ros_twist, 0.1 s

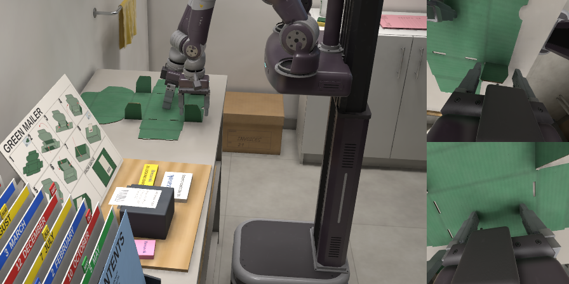R 483 -22 18, 22 0 -98, 2 -100 0, 93. L 378 114 43, 0 -2 -100, -100 -3 0, 72. Base. Camera 205 1858 881, 5 -88 -48, -100 -7 2

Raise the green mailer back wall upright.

right_twist: {linear: {x: 0.000, y: 0.000, z: 0.000}, angular: {x: 0.00, y: 0.00, z: 0.00}}
right_gripper: {position: 0.094}
left_twist: {linear: {x: 0.000, y: 0.000, z: 0.000}, angular: {x: 0.00, y: 0.00, z: 0.00}}
left_gripper: {position: 0.072}
cmd_vel: {linear: {x: 0.000, y: 0.000}, angular: {z: 0.00}}
